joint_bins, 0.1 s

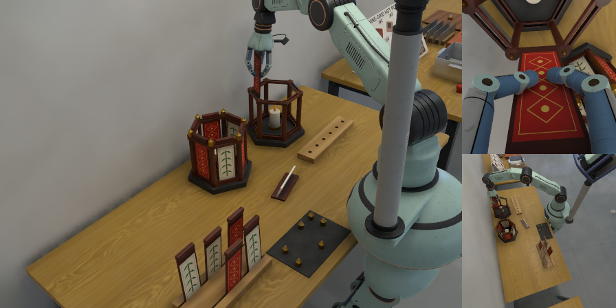R joints 20 53 52 10 73 -139, 630 -187 276, 4 15 -99, -45 89 11, 9, tips 0 -9 143, 14 11 146, -8 7 146. Torso joints 323. Base. Camera -372 1038 1069, 55 -59 -59, -75 -66 -4

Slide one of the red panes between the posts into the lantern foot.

128 129 118 128 133 129 0 128 128 128 128 128 128 128 128 128 128 128 128 128
